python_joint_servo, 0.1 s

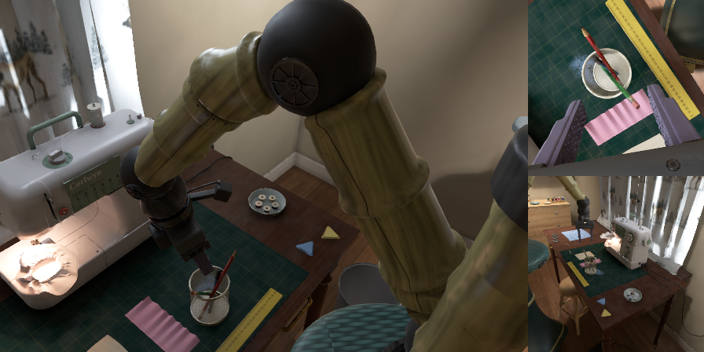R joints -64 30 -8 114 -15 47 134, 325 309 224, 13 -28 -95, -91 -41 -1, 60. Torso joints 684. Camera -165 296 812, 76 -14 -64, -12 -99 7
arm.servo_j([-1.116, 0.518, -0.146, 1.990, -0.264, 0.818, 2.336])
arm.gripper.move(0.060)
torso.move(0.684)

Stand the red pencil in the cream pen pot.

arm.servo_j([-1.105, 0.494, -0.129, 1.974, -0.237, 0.838, 2.315])
